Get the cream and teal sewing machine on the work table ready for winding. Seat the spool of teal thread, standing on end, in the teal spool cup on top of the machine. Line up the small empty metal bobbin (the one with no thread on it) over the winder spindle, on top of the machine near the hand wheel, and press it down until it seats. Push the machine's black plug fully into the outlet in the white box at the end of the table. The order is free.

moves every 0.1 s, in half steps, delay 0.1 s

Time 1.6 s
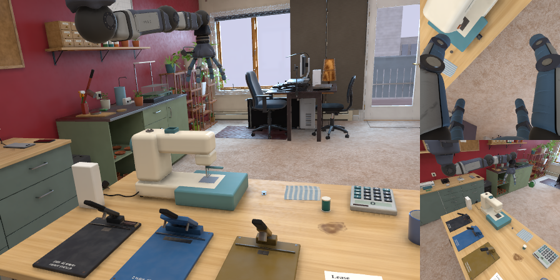C515 R493525617500600500536500593150t500414647i586500647m500586647r414500647e462467558

hold
R502500501t500504500i496500500m500496500r504500500e499510497
R503502502501502498500t500507500i493500500m500493500r507500500e503526499
R506508502504504498500t500510500i491500500m500491500r509500500e503546499
R507514500506504499500t500510500i490500500m500490500r510500500
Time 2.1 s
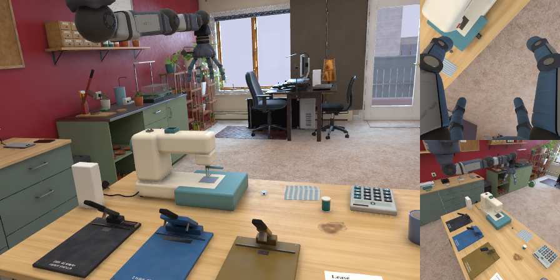C515 R494526618501600501537498593141t500422647i578500647m500578647r422500647e462472558

R509520494508508496500t500508500i490500500m500490500r510500500
R511526488511510495500t500506500i489500500m500489500r511500500
R512542482513514494500t500505500i489500500m500489500r511500500e501606474
R514550478518518491500t500506500i489500500m500489500r511500500
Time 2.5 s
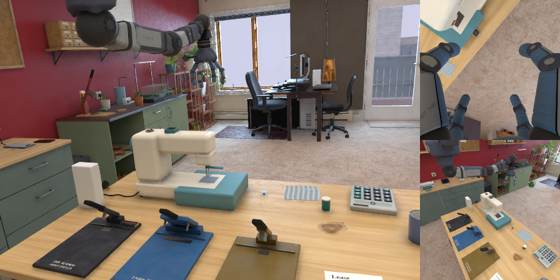C515 R496531616505599509544490589118t500431647i565500647m500565647r435500647e463493555

R516558472521522490500t500507500i489500500m500489500r511500500
R518566469524524489500t500507500i489500500m500489500r511500500
R522562471527524489500t500508500i489500500m500489500r511500500
R522564471527522489500t500508500i489500500m500489500r511500500
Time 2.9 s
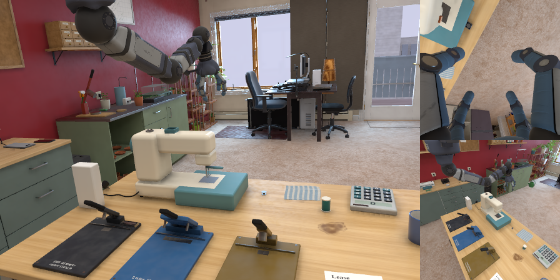C515 R500545610515596525557471577096t500440647i552500647m500552647r448500647e460518545

R524562471526524491500t500509500i489500500m500489500r511500500
R524562468526524491500t500508500i488500500m500488500r512500500
R530560462524526492500t500509500i488500500m500488500r512500500
R537560452522530496500t500510499i489500499m500489499r511500499
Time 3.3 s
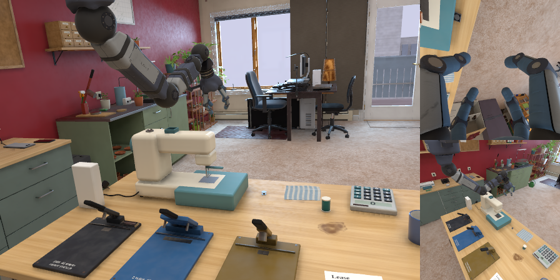C515 R506558603527588538567454559071t500451647i538500647m500538647r462500647e456535531

R548558443517532499500t500511499i494500499m500494499r506500499
R556554434512534503500t500511500i496500500m500496500r504500500
R563548431508534506500t500511500r502500500
R565546428504534508500t500504499i492500498m500492498r508500498
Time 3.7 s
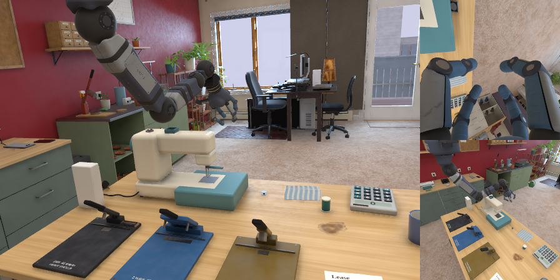C515 R518569590535585539580451535051t500465647i532500647m500532647r468500647e455543520

R565546428504536508500t500514495i475500490m500475490r524500490
R568546427504536508500t500502500i501500500m500501500r499500500
R566546426504536508500t500505499i496500499m500496499r504500499
R567544425504536508500t500496503i513500505m500513505r487500505
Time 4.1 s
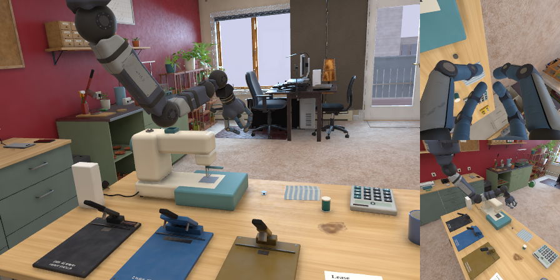C515 R534580573539586531590456508034t500472645i522500644m500522644r477500644e459545513

R567544425506534506500
R569544426506534506500
R566544426507536507500
R565544428507536507500i501500500m500501500r499500500
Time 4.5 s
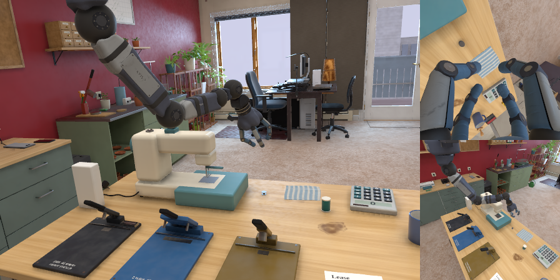C515 R547589559542587526591461485045t500469647i530500647m500530647r469500647e464544508

R561544430506534506500
R558538435504530505500
R544530445505524503500
R531520461503518502500
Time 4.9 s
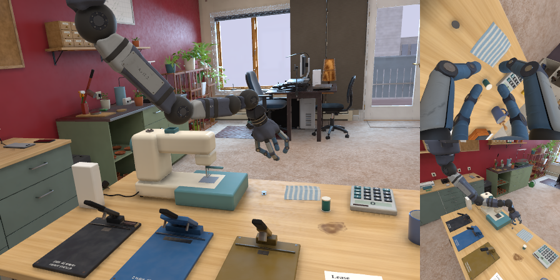C515 R560598543543588519586466462045t500469647i530500647m500531647r469500647e471540505

R516514479502510501500
hold
hold
hold
